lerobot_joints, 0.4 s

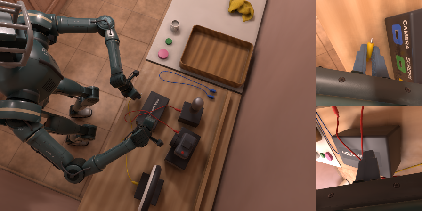R joints 66 42 -51 80 -92 79 55, 589 -195 111, 25 52 -82, -34 -74 -58, 0. L joints 82 11 -91 90 -121 83 120, 515 -23 37, 41 -1 -91, 57 -78 26, 11. Torso joints 308. Base. Camera 563 -469 1171, 5 33 -94, 100 -1 5
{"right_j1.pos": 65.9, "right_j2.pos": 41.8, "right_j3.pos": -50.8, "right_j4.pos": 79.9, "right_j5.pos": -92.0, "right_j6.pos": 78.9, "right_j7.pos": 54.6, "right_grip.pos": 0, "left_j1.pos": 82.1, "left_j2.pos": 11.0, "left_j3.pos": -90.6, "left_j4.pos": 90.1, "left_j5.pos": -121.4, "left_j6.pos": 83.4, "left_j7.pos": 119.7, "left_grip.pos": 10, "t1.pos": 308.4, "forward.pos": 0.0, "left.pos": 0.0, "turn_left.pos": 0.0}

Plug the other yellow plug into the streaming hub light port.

{"right_j1.pos": 65.9, "right_j2.pos": 41.8, "right_j3.pos": -50.8, "right_j4.pos": 79.9, "right_j5.pos": -92.0, "right_j6.pos": 78.9, "right_j7.pos": 54.6, "right_grip.pos": 0, "left_j1.pos": 82.0, "left_j2.pos": 13.8, "left_j3.pos": -92.9, "left_j4.pos": 96.6, "left_j5.pos": -127.1, "left_j6.pos": 75.4, "left_j7.pos": 110.2, "left_grip.pos": 0, "t1.pos": 308.4, "forward.pos": 0.0, "left.pos": -0.1, "turn_left.pos": 0.0}
